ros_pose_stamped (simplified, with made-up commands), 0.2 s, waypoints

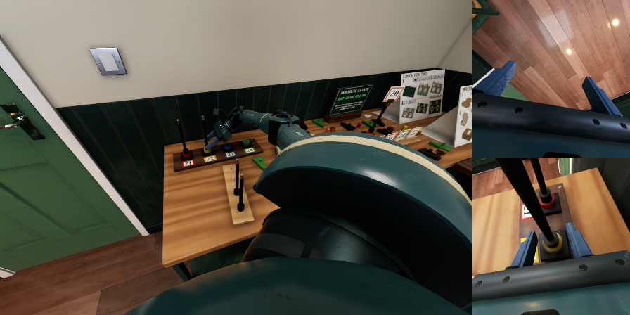R 566 -480 64, 46 68 -57, 83 -56 0, 48. L 291 439 221, 0 0 -100, -12 99 0, 110. Base. Head -53 40. Camera 81 -68 501, 46 -61 -64, -80 -60 0
right_pose: {position: {x: 0.5659, y: -0.4802, z: 0.0640}, orientation: {x: -0.782, y: -0.419, z: -0.408, w: 0.216}}
right_gripper: {position: 0.0481}
left_pose: {position: {x: 0.2914, y: 0.4385, z: 0.2205}, orientation: {x: -0.059, y: 0.998, z: 0.002, w: 0.002}}
left_gripper: {position: 0.1100}
base: {forward: 0.0000, left: 0.0000, turn_left: 0.000}
head: {pan: -0.924, tilt: 0.699}

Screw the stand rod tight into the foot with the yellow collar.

right_pose: {position: {x: 0.5658, y: -0.4796, z: 0.0555}, orientation: {x: -0.783, y: -0.419, z: -0.406, w: 0.215}}
left_pose: {position: {x: 0.2913, y: 0.4385, z: 0.2205}, orientation: {x: -0.059, y: 0.998, z: 0.002, w: 0.002}}
